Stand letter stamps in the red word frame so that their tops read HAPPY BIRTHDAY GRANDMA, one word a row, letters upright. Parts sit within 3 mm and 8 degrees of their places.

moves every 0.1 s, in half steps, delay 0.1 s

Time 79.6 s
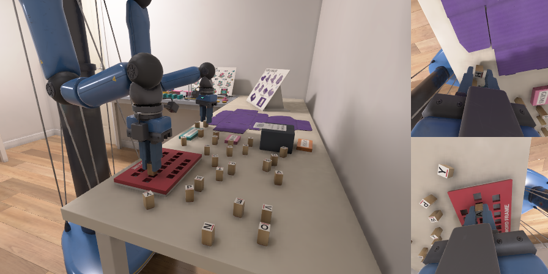C519 R468564372500600500406500535017e400518411 L502567499500600501571501430030e426519519

R500512500 L500504500498500499500
hold
hold
L500500500
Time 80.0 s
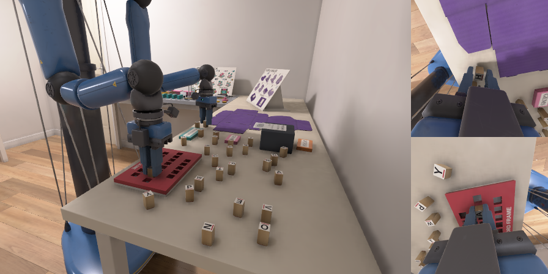C519 R468566372500600500406500535017e399518411 L502568499500600500571500430030e425519519

R500502500500500500513 L500500500500500500470
hold
hold
hold
R500498500
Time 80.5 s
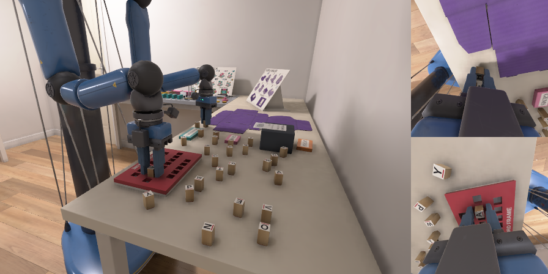C519 R468566372500600500406500535030e399518411 L502568500500600500571500430018e425519519

hold
R500494500 L500496500
R500478500500498500500 L500474500
R500462500500496500500 L499452494500504500500
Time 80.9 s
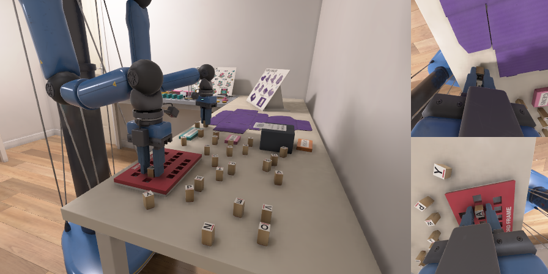C519 R468564372500600500406500535030e400518411 L503566499500600500571500430017e426519519

R501464496500484500500 L497450478499516502500
R501474488502470501500 L494456455500532503500
R503486480502446501500 L491468423502558501500
R505496474500426500500 L488480395500580500500
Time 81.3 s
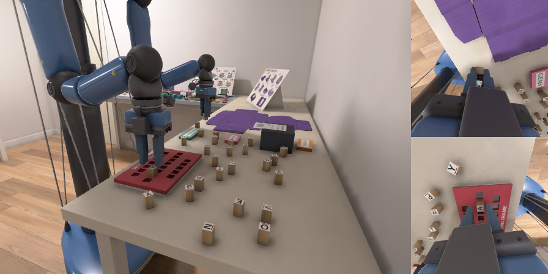C519 R468558371500600500402500518030e401518410 L502557492500600500557500418017e428519518

R504500468500414500500 L484492377499592502500
R503500467500408500500 L484498367499598502500
R506500466500406500500 L484500364497602500500
R506500466500406500500 L481500364497602500500
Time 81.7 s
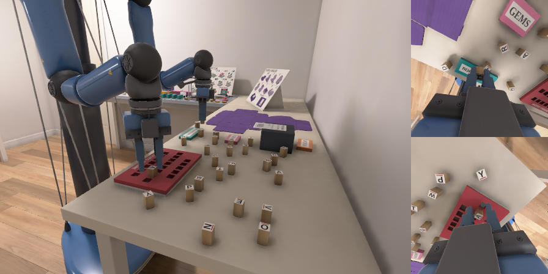C519 R470558363500600500416500445030e405517406 L498555461500600501479501402017e438518509

R504500468500404500500 L483500365497602500500
R504500468500404500500 L484500364499602502500
R504500468500406500500 L484500364500602500500
R506500466498406499500 L484500364498600499500
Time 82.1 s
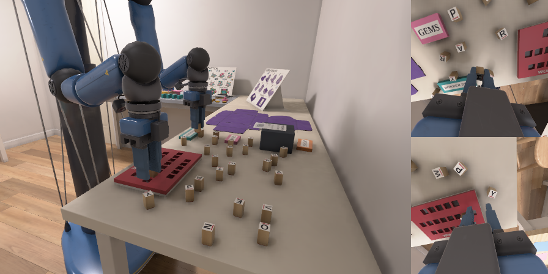C519 R471558356500600500465500406030e407516403 L494555435500600501422500437017e445515498

R506502466498406499500 L483502365497600500500
R504506468500408500500 L485502369499598502500
R504510472500420500500 L487504386497586500500
R503512480500436500500 L490506409497568500500
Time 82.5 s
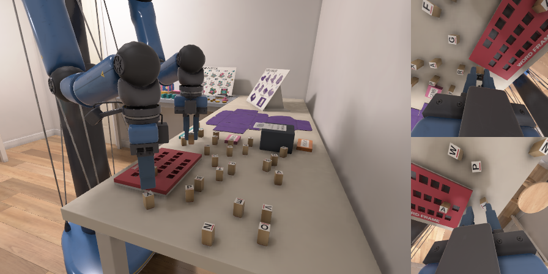C519 R472560348500600500540500408030e411514399 L490556403500600501401500514017e452504473

R503510487500460500500 L493506444498544499500
R501508496498480499500 L498502473498522499500
R500504500
R499500502499498502500 L500500500500502500500
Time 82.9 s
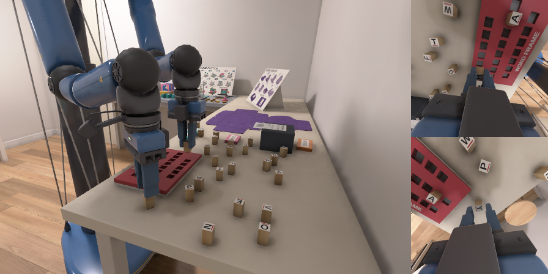C519 R472562347501600500557500418030e411514398 L489556395500600500406500535017e453499467

hold
hold
hold
hold
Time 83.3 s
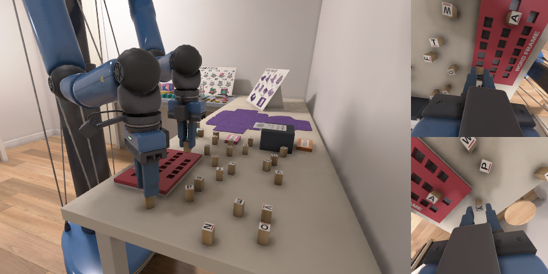C519 R472562347500600500558500418030e412514398 L489557395500600500406500535017e453499467

hold
R500508500 L500514500
R500518500 L498528499
R499522502 L498532499
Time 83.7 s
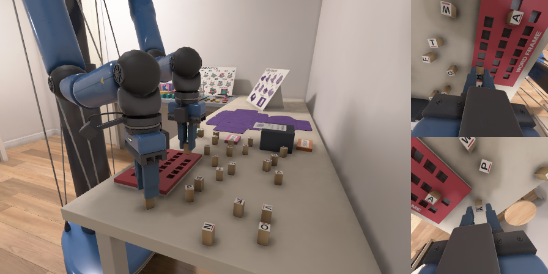C519 R472564347500600500558500418030e412514398 L489560395500600501406500535017e453499466

R500520500 L498532499
R500516500 L500526500
R500512500 L500518500
L500510503
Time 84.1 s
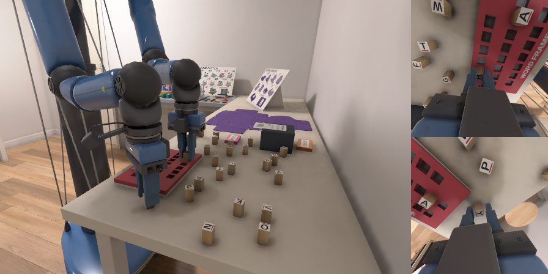C519 R472567346500600500558500418030e411514398 L489565395500600501406500535017e453499466

hold
L500500503500500500500
hold
R499500502501502498470 L500500503500500500513
hold
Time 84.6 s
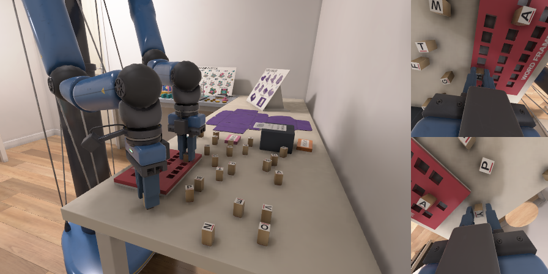C519 R472568347500600500557500418030e411514398 L489566395500600500406500535017e453499467

R500498500500500500500
hold
hold
hold
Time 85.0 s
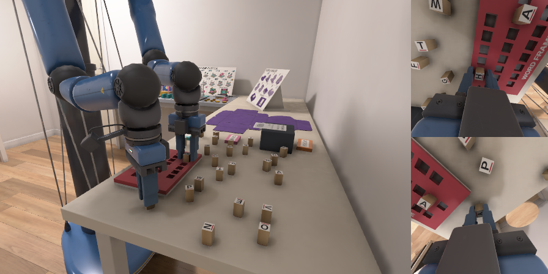C519 R472568347500600500557500418017e411514398 L489566395500600500406500535030e453499467

R500496500 L498496499
R500474500 L498478499
R500450503500498500500 L502462504
R498446509500494500500 L509466517
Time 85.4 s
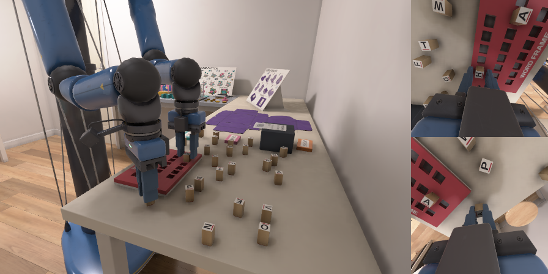C519 R472564347500600500557500418017e411514398 L489563395500600500406500535030e453499467

R495454516500488500500 L516478535
R490468525500478500500 L529488560
R488480536500468500500 L541496585
R485490542500464500500 L547500597
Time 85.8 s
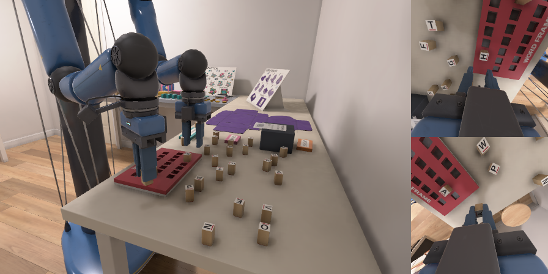C519 R470555352501600500570500429017e409515401 L495559408500600500406500535030e453505476

R486496545500462500500 L547500602
R486500545500462500500 L549504603
R485504542500462500500 L549508601
R488506536502466501500 L541512587
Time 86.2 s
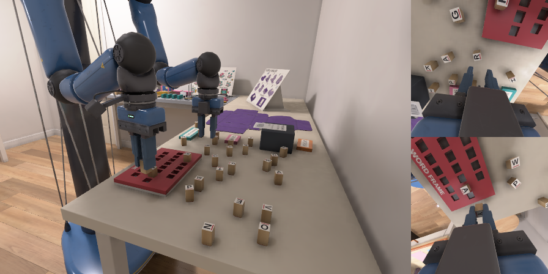C519 R468555361501600500586499449017e405517405 L505559428500600499406500535030e453510487

R491506528502474501500 L533514568
R494506518500484500500 L523512543
R497504508500492500500 L511508521
hold
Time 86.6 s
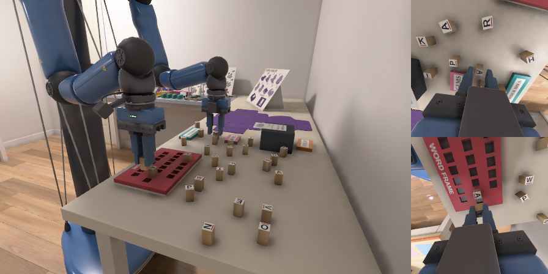C519 R466556366500600500593500465017e402518409 L511562441500600499406500535030e453513495

R500500500
L500500500
hold
hold
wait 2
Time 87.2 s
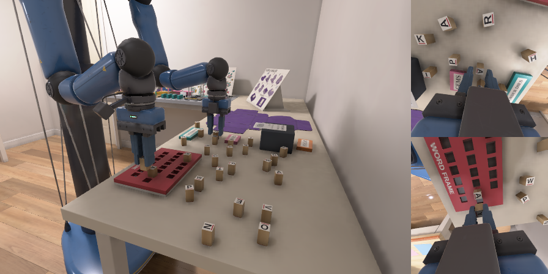C519 R466556366500600500594500465017e401518409 L511562441500600500406500535030e453513495

R502514501 L497508500
R502530501 L496518502
R502534501 L498520503
R500532500 L500518500
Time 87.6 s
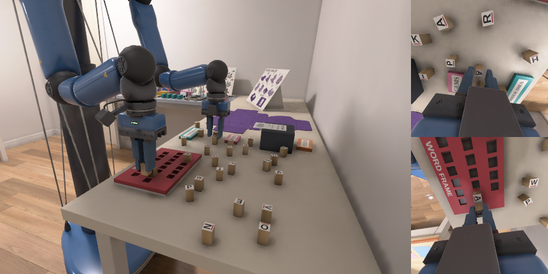C519 R466561366500600500594500465017e401518409 L511565442500600500406500535030e452513496

R500526500 L500516500
R500520500 L500512500
R499510502
hold
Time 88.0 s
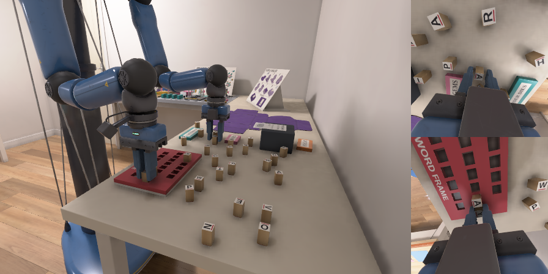C519 R466566366500600500594500465017e400518410 L511568442500600500406500535030e452513496

R500500500
hold
R500498500500500500513 L500500500500502500470
hold
R500500500
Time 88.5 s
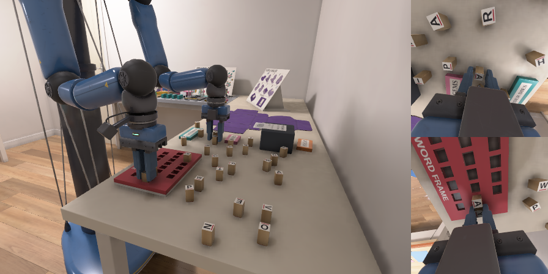C519 R466566366500600500594500465017e400518410 L511568442500600500407500536030e452513496

hold
hold
hold
R500496500 L500494500
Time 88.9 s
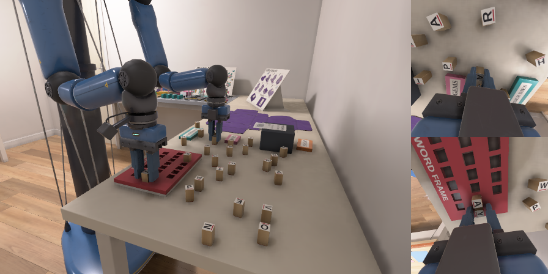C519 R466566366500600500594500465030e400518410 L511568442500600500407500536017e452513496

R500478500 L500474500500498500500
R498458499 L498452499500496500500
R490454493500496500500 L496448492500486500500
R481460485500492500500 L492456481500470500500
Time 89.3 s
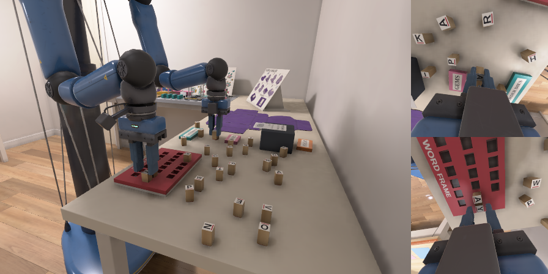C519 R466560366500600500594500465030e401518409 L511561441500600500406500533017e452513496

R468472476500486500500 L486468469500448500500
R457484464500482500500 L480480457500430500500
R449492458500478500500 L477490452502418501500
R446498458500476500500 L475496448499412502500
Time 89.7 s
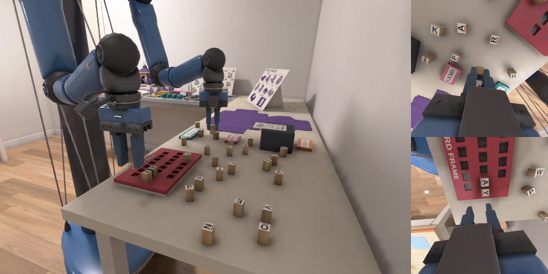C519 R457554359501600500598499479030e398518409 L507555432500600501402500481017e454511490

R446500458499476502500 L476500446499408502500
R447500457499478502500 L478500447500408500500
R455500463500480500500 L476500449500408500500
R464500472500484500500 L475500448498408499500
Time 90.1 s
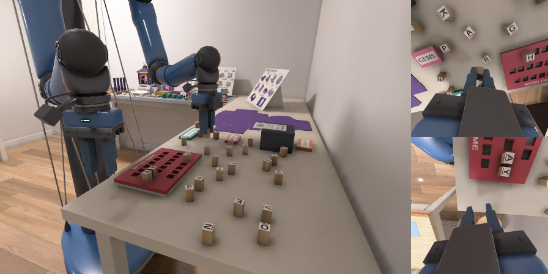C519 R446555350500600500600500494030e396518408 L502555422500600501430500428017e454509485

R476498482499490502500 L475500448498410499500
R489500491 L475498448500410500500
R497500498500498500500 L478498447499408502500
L478500447497408500500
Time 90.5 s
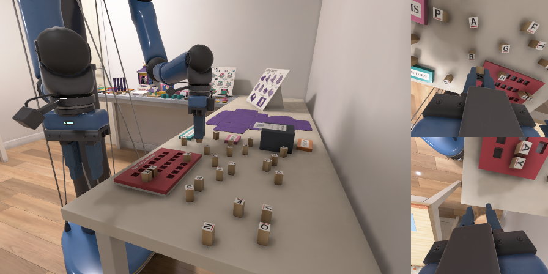C519 R442555347500600500600500501030e395518408 L496555410500600501492501400017e454506478

L475500448498408499500
L475498448500408500500
L476500449500410500500
L478502450500412500500
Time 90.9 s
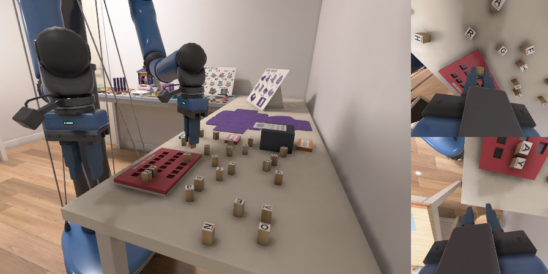C519 R442555347500600500600500501030e395518408 L490555397500600500565500424017e454500468

L481504455498422499500
L484504465498438499500
L489504479500460500500
R500498500 L495502491499480502500
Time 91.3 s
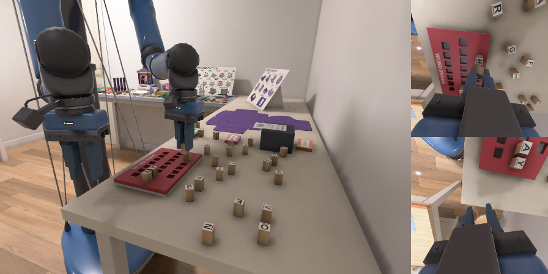C519 R442555347500600500600500501030e395518408 L487556389500600501592500462017e454495462

L500502497
hold
hold
hold
hold
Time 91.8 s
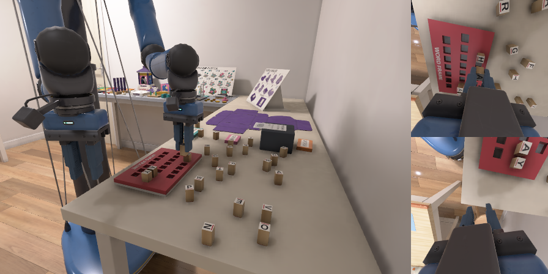C519 R442555347500600500600500501030e395518408 L487556389500600500594500465017e454495462

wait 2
L497514498
L495528496
L497534498
L498532499
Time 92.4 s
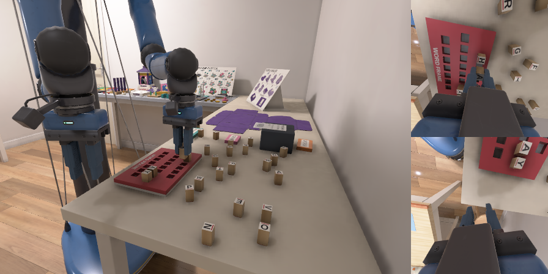C519 R442554347500600500600500501030e395518408 L486560389500600500593500464017e454495461

L499526502
L499518502
L499518502
hold
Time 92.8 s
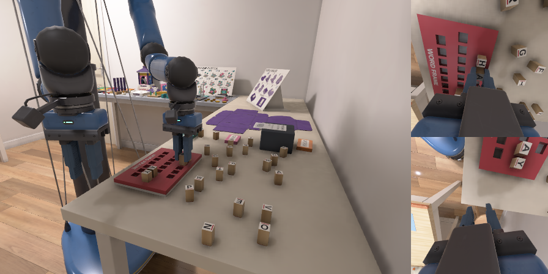C519 R442554347500600500600500501030e395518408 L486564388500600499593500464017e454494460

hold
L500506500
L498494499500500500500
L500490500
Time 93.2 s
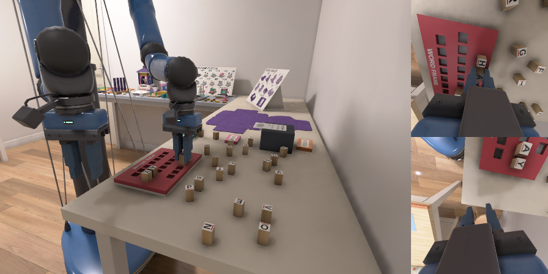C519 R442554347500600500600500501030e395518408 L486564388500600500593500465017e454494460

L499494504501498498500
L499502504
L499510502500500500500
L500514500
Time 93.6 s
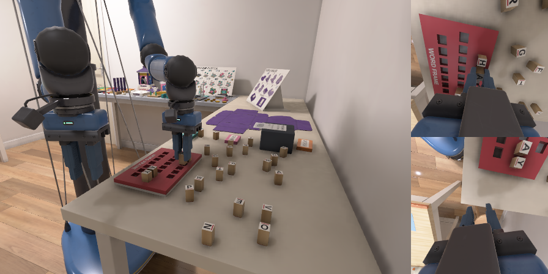C519 R442554347500600500600500501030e395518408 L486563388501600500594499465017e454494461

L502516501
L502518501
hold
hold
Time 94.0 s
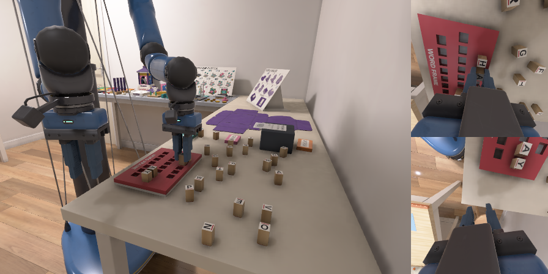C519 R442554347500600500600500501030e395518408 L486564388500600499594500465017e454494460

L502502501
L500488503
R501500498 L502484501
L500486503
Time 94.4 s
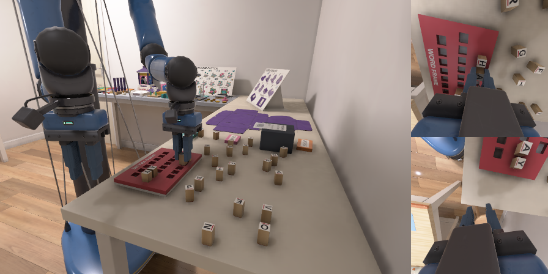C519 R442555347500600501600500501030e395519408 L486563388500600500594500465017e453495461

hold
hold
hold
hold
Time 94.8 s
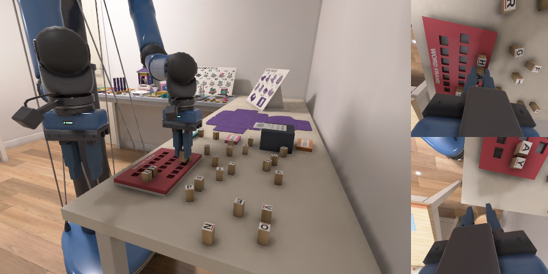C519 R442554347500600500600500501030e395518408 L486561389500600500594500465017e453495461

hold
L500510500
L499520502
L499522502
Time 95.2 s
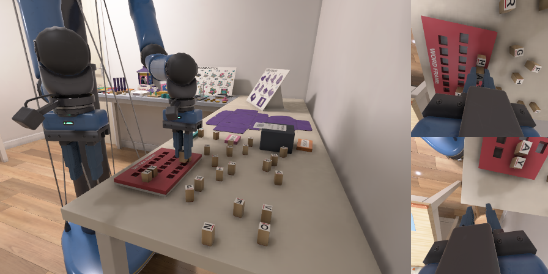C519 R442555347500600500600500501030e395518408 L486562389500600500594500465017e454495461

L500518500
L500510500
hold
hold
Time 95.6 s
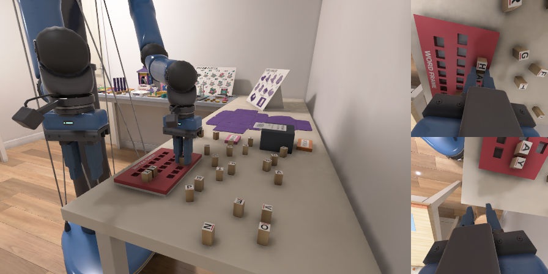C519 R442555347500600500600500501030e395518408 L486566389500600500594500465017e454494461

L499500502500500500513
hold
hold
hold
hold
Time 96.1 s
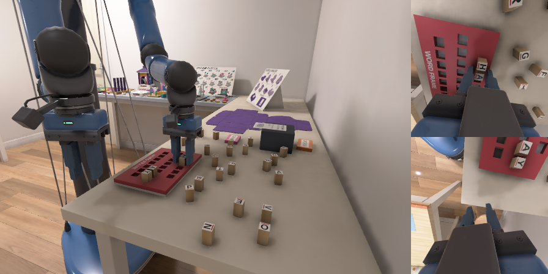C519 R442555347500600500600500501030e395518408 L486566389500600500594500465030e454495461

hold
L500496500
L502478501
L501462506
R504500505 L501464521500504500500
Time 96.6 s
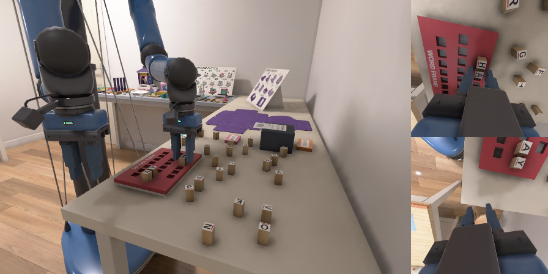C519 R442555347500600500600500501030e395518408 L486562389500600500594500465030e453496462

R512500514 L501476544500510500500
R529498535 L503490578500516500500
R549498558 L507498606502522501500
R566498578 L509500626502526501500
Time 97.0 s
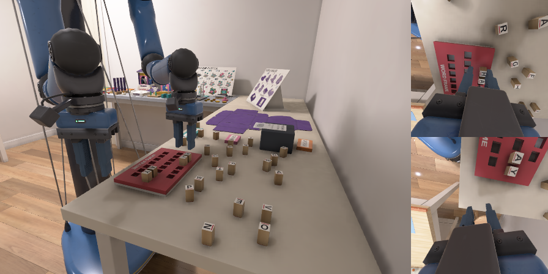C519 R448555354500600500600500501030e396519409 L487558405500600500589500454030e450506476

R579500591 L509500633500526500500
R582500596 L506502636500526500500
R584500598 L506502636502528501500
R584500598 L507502635503528500500
